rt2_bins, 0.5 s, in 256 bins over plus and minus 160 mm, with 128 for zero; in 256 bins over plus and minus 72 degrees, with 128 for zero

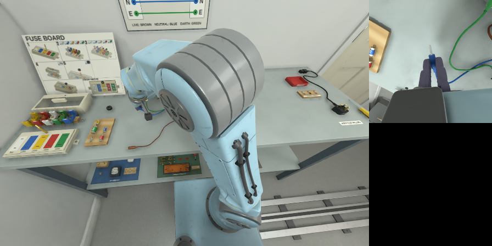R 451 351 919, 30 28 -91, 67 -74 0, 10. Camera 15 178 1330, 62 -5 -78, -9 -100 0

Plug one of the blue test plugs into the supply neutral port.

0 175 113 141 129 127 72 254
